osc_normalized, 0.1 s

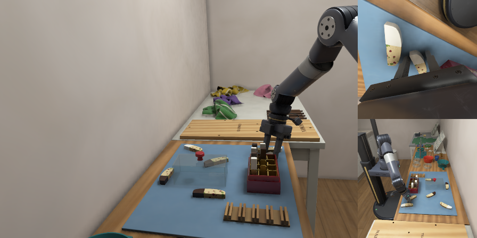R 421 -412 24, 18 20 -96, -75 66 0, 42. Base. Camera 360 604 463, 37 -89 -27, -93 -36 -8

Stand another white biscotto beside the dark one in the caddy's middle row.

[0.002, 0.003, 0.000, 0.000, 0.000, 0.000, 0.57, 0.000, 0.000, 0.000]
